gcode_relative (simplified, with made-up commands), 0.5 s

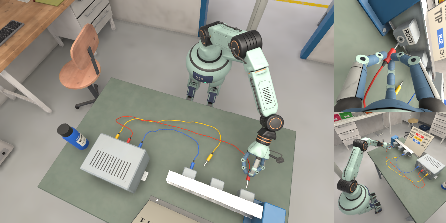R 661 391 82, 81 -3 -59, 26 -88 40, 11, tips 0 -17 147, 8 5 145, -11 9 146. Base. Camera 955 168 1005, -43 -24 -87, -38 92 -7

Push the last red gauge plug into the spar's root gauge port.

G91 G1 X9.6 Y-1.6 Z0.9 A0.1 B1.3 C0.5 S0.0
M100 (thumb) 0.0 1.2 -1.0
M100 (middle) -1.1 0.6 0.7
